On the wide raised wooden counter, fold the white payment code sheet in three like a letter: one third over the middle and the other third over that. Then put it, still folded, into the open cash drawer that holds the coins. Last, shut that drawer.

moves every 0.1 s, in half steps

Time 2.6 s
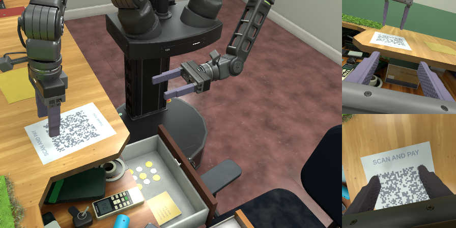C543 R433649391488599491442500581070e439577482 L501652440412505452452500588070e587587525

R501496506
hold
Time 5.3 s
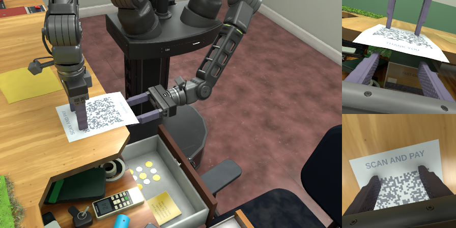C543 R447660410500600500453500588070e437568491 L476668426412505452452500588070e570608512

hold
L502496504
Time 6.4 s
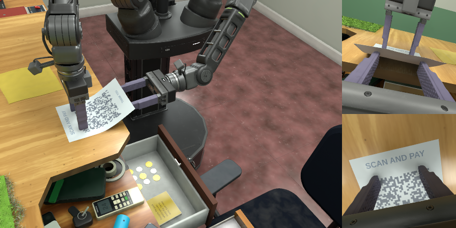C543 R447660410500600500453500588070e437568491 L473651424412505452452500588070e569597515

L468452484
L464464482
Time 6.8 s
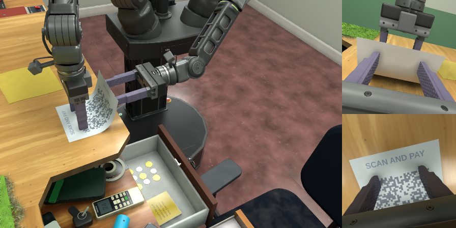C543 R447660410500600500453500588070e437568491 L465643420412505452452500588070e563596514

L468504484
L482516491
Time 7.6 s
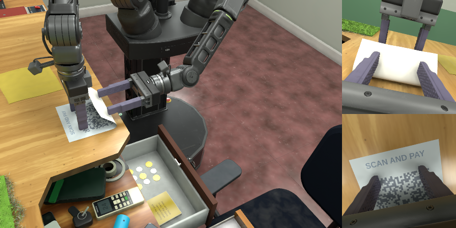C543 R447660410500600500453500588070e437568491 L463651419412505452452500588070e561602512

L487510494
L484510495
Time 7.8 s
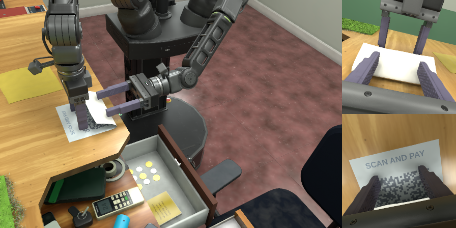C543 R447660410500600500453500588070e437568491 L461652418412505452452500588070e559604511

R502500504 L488512497
R502490504 L492512497
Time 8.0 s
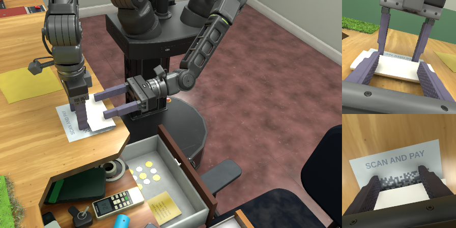C543 R447660410500600500453500588070e437568491 L460654417412505452452500588070e558606511

R501476503 L496514500
R501454503e497494508 L499510502
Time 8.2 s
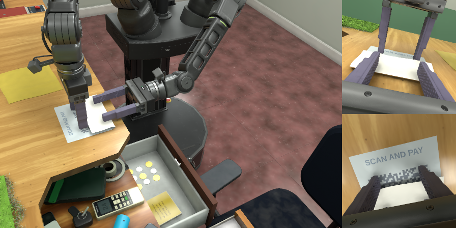C543 R447658410500600500453500588070e438568491 L459656416412505452452500588070e557608511

R502440504 L501502503
R506434506 L502486504
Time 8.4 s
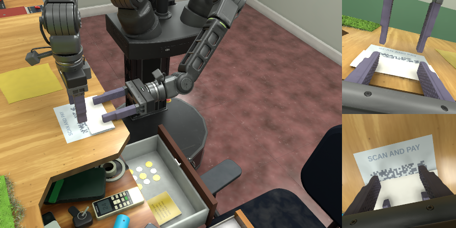C543 R447651410500600500453500588070e438566493 L459656416412505452452500588070e557608510

R518434512 L507474507
R532446521 L538474522e530462510
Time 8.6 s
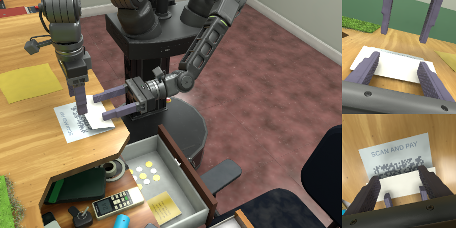C543 R449644411500600500452500588070e439564495 L460654417412505452452500588070e558606511

R545462527 L569478540e554450516
R558486532 L584486547
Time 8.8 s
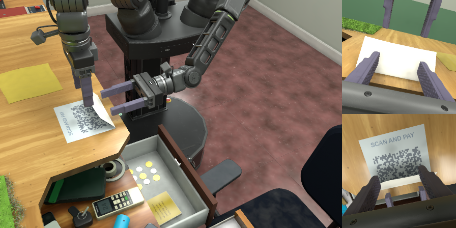C543 R452641413500600500452500588070e440562497 L465652419413505452452500588070e564600513

R562508537 L584496550
R555526533 L584504550
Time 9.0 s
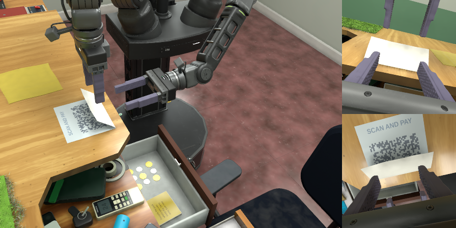C543 R459640416500600500452500588070e442560499 L474651424413505452452500587070e572595515

R541538524 L581510548
R524544515 L566512538
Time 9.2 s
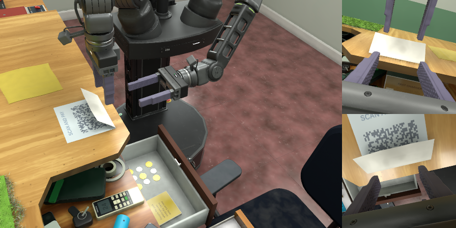C543 R464644419499600500452500588070e443559500 L483652430413505452451500587070e578593518

R512540508 L546512528
R502522504 L524506515
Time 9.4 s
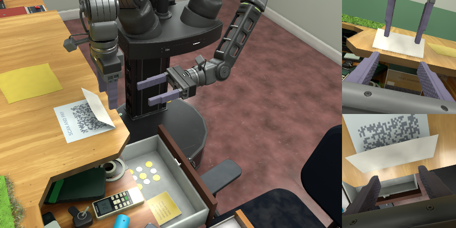C543 R467650420500600500452500588070e442560499 L491654434413505452452500588070e582592520

R500506504
L500498504
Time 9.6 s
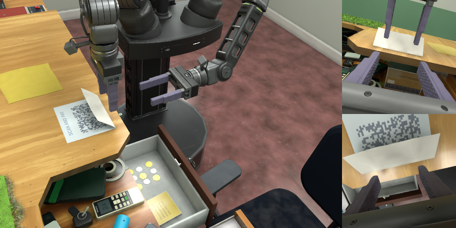C543 R466651421500600500452500588070e442560498 L492654434412505452452500588070e582592520

hold
R500500500 L501500503
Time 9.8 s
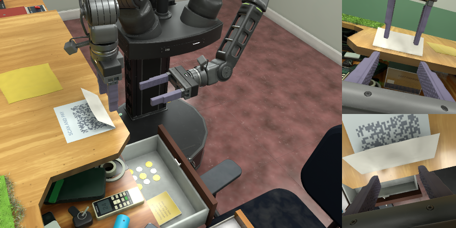C543 R466651421500600500452500588070e442560499 L492654434412505452452500588070e582592520

R497510498 L501504503
R495524497 L502508504
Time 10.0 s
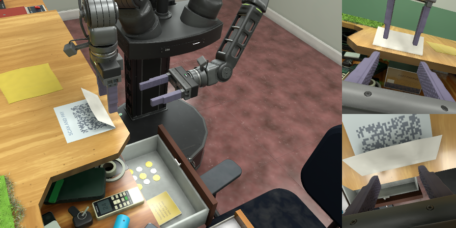C543 R466652420500600500452500588070e442560498 L492655434412505452452500588070e582593520

R496532500 L505514503
R497530501 L505520503
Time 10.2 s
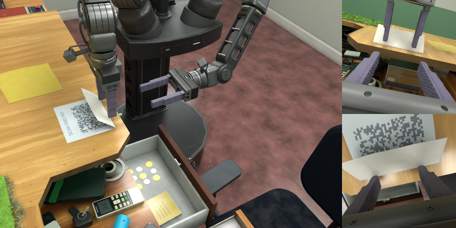C543 R465656420500600500452500588070e442561497 L492657434412505452452500588070e582594520

R499522502 L504522505
R501516503498496499500 L502522504
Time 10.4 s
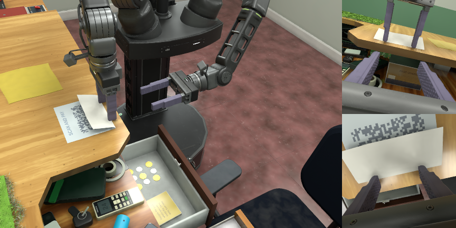C543 R465659419500600500452500588070e442562496 L492660435412505452452500588070e583596519

R497508501498480499500e491508496 L501522503e491516492
R493502500500460500500e489510495 L501522503
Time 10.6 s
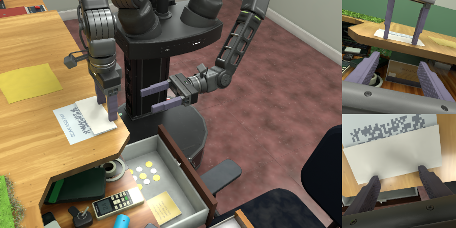C543 R465660419500600500443500582070e441563496 L493662435412505452452500588070e582597518

R488502497500436500500 L497522501
R487502494500418500500 L494520498
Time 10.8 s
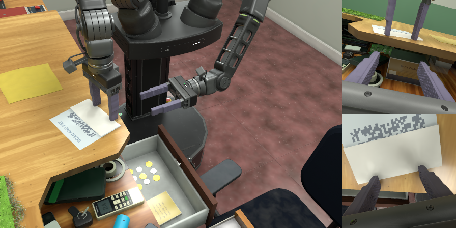C543 R463660419500600500423500564070e440563495 L492665434412505452452500588070e581599517

R487502494500410500500 L491518496
R486502496500408500500 L487516494
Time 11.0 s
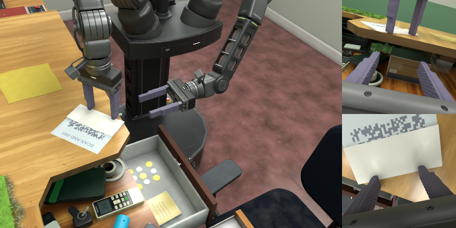C543 R462660418500600500406500534070e439564495 L491667434412505452452500588070e580601516

R483502496500408500500e480516494 L484510492
R484502495500408500500 L481508493
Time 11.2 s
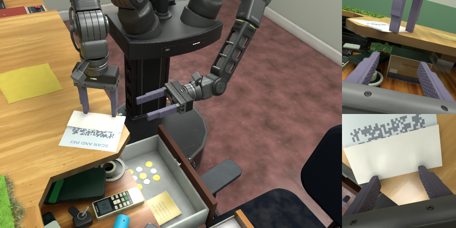C543 R460660417500600500400500500070e437566494 L489668432412505452452500588070e579603515

R484502495500408500500 L481504493
R486502496500408500500 L481502493
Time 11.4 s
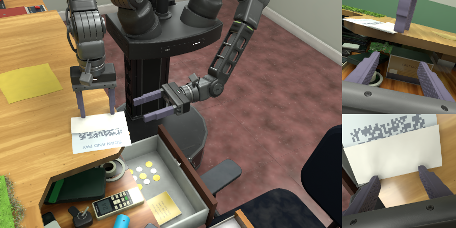C543 R459660416500600500406500466070e435567494 L487669431412505452452500588070e578605514

R486502496500408500500 L480498490
R484502495500408500500e481520493 L479498491
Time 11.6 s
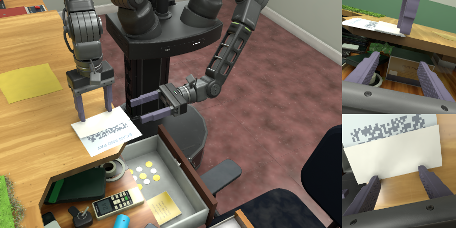C543 R458660415500600500418500443070e434568494 L485669430412505452452500588070e576606514

R484502495500408500500e479522491 L479498491
R484502495500408500500e481520493 L479498491
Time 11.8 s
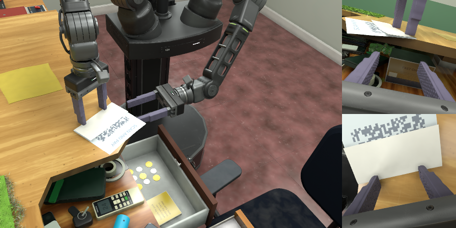C543 R455660414501600500450500413070e432570493 L482669429412505452452500588070e574606513

R484502495499408502500e484518492 L480496490
R484502495499408502500e484520492 L481496493
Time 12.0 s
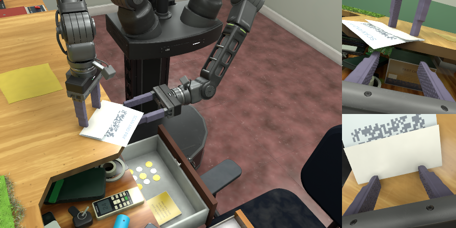C543 R454660413500600499483500402070e430572493 L479669427412505452452500588070e572607513

R483502496502408501500e493512493 L484494492
R483502496499412502500e499506494 L487496494
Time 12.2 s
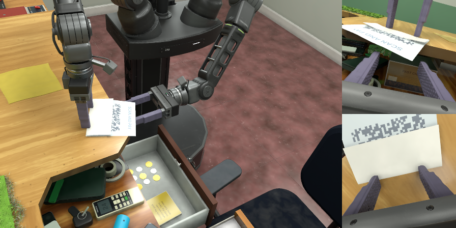C543 R452660412501600500517500401070e429573492 L478669426412505452452500588070e571608512

R488502497499428502500e499506497 L491496496
R491502499499448502500e503502495 L493496500
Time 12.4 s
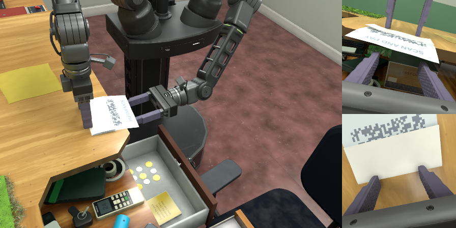C543 R451660412500600500540500408070e429574492 L477669426412505452452500588070e570608512

R496502500500472500500e505498496 L496498500
R499502502500490500500
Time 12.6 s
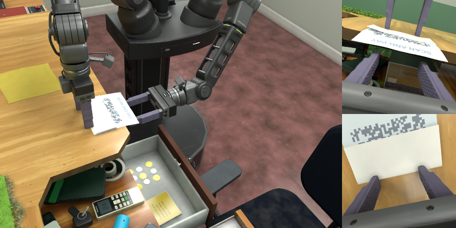C543 R450660411500600500547500412070e430573491 L476669426412505452452500588070e570608512

L501498503
hold
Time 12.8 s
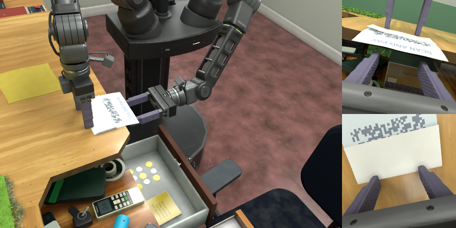C543 R451660411500600500548500412070e430573491 L476669426412505452452500588070e569608512

L502494501
L501476503
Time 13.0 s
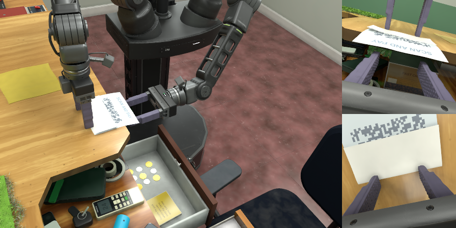C543 R451660411500600500548500412070e430573491 L476668426412505452452500588070e570608512

R500502504 L499456502
L497446501
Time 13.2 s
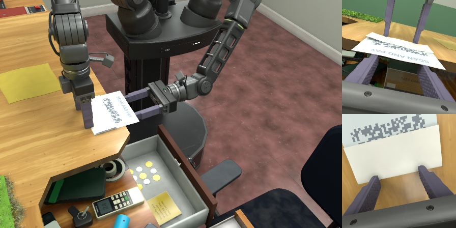C543 R450660411500600500548500412070e430573492 L476662425412505452452500588070e570605513

L497442501
L492444497
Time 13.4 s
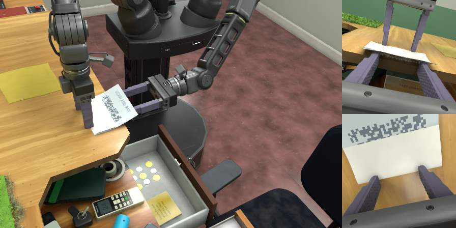C543 R450660411500600500548500412070e430573492 L476658425412505452452500588070e571601514

L483446494
L472450489
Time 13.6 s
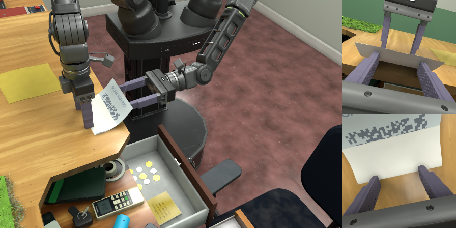C543 R450660411500600500548500412070e430573492 L473650424412505452452500588070e570597514

L468456484
L464468482
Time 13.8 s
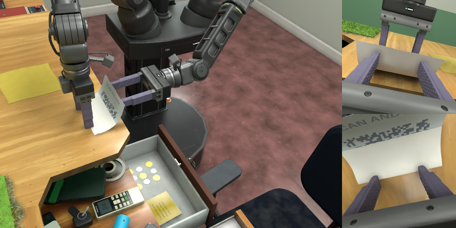C543 R450660411500600500548500412070e430573492 L470647422412505452452500588070e567596514

L461478482
L463490483
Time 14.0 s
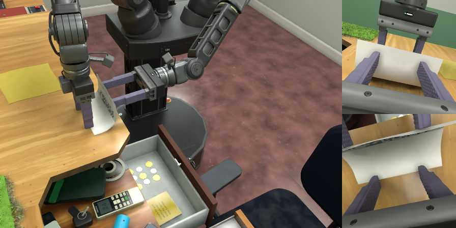C543 R450660411500600500548500412070e430573492 L466645420412505452452500588070e564597514

L471500486
L483510494
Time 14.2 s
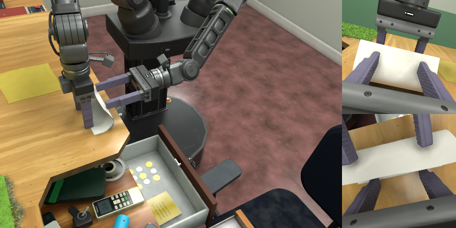C543 R450660411500600500548500412070e430573492 L462645418412505452452500588070e561599513

L496518500
L504522505e493512496
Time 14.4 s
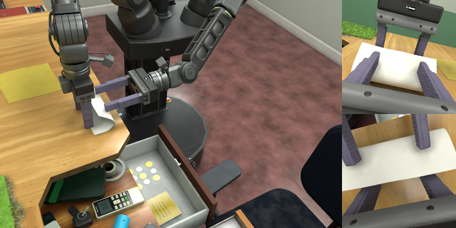C543 R450660411500600500548500412070e430573492 L461648418412505452452500588070e560600512

L510518507
L507514507
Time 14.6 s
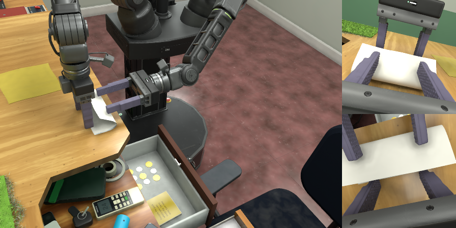C543 R450660411500600500548500412070e430573492 L462649418412505452452500588070e560601512

L507514504
L496512500
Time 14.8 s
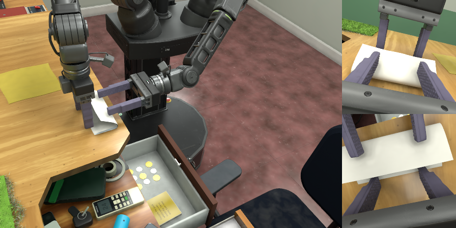C543 R450660411500600500548500412070e430573492 L463651418412505452452500588070e560602512

R501500503 L489508495
R498492503 L486508496
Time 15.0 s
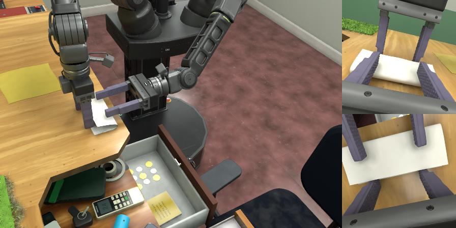C543 R450660411500600500548500412070e430573492 L461652417412505452452500588070e559604511

R494480501 L488510497
R492464497 L492512497
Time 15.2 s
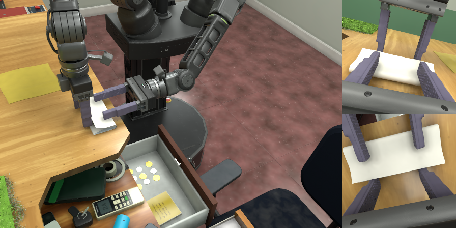C543 R450658411500600500548500412070e430573492 L460654417412505452452500588070e557605511

R489456495e515486503 L496514500
R491458496e522482502 L499510502
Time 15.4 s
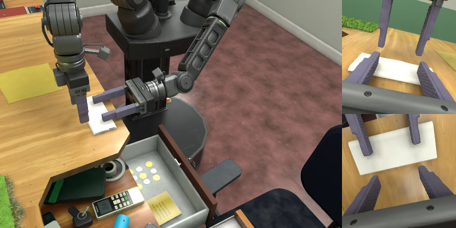C543 R448652410500600500548500412070e431571492 L459656416412505452452500588070e556607511

R496464500e518486502 L501506503
R499476502
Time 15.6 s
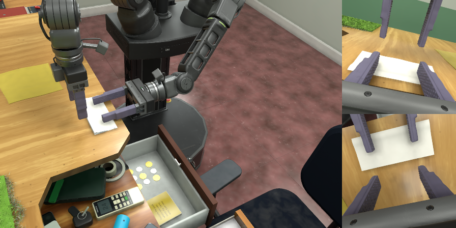C543 R448650410500600500548500412070e433569493 L459656416412505452452500588070e556608510

hold
hold
hold
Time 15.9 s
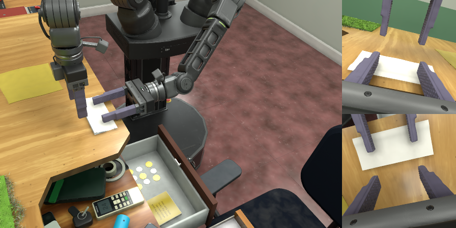C543 R448649410500600500548500412070e434569493 L459656416412505452452500588070e556608510

R501496503500510500516 L501484503
R501492503500522500500 L506472506
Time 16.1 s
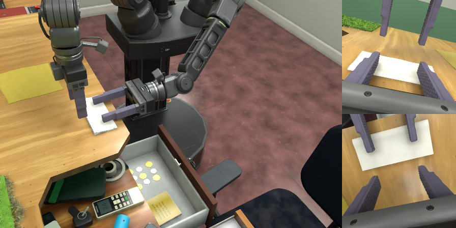C543 R448649410500600500545500411070e434569493 L459655416412505452452500588070e556607511

R502486504499534502500 L525470516
R506482506499544502500 L553476529
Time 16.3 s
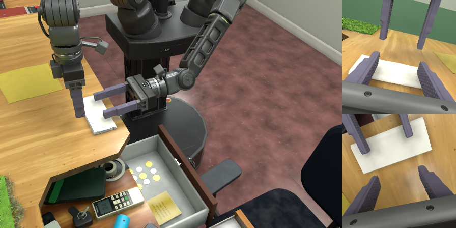C543 R448647410500600500533500406072e435568493 L461652418412505452452500588070e559603511

R509484508500546500500 L582478546505496496500
R509486508500548500500 L604478560509492489500e578410545
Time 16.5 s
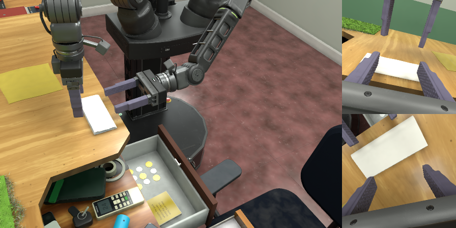C543 R448646410500600500520500402085e436567494 L467651421413506451451500587070e567597514

R509486508500548500500 L613478568511488486500e572402561
R511488509500546500500 L616480570513486484500e564404575
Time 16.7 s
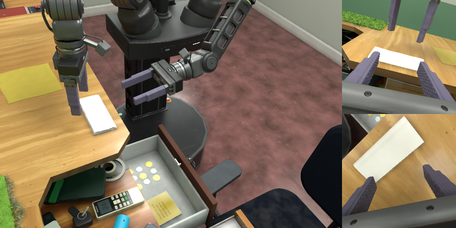C543 R450644411500600500497500400086e437566494 L483648429417514447446498584070e576585521

R513492509500546500500 L616482570515486484500
R513492509498548499500 L614480571515486484500
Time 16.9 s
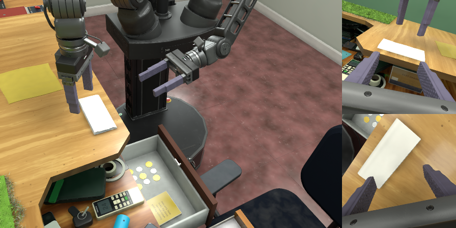C543 R451644412500600500479500402086e437565495 L496646437421522443441497581070e582575531

R513492509498548499500 L614478571515486484500
R514494511500548500500 L613474573515488484500
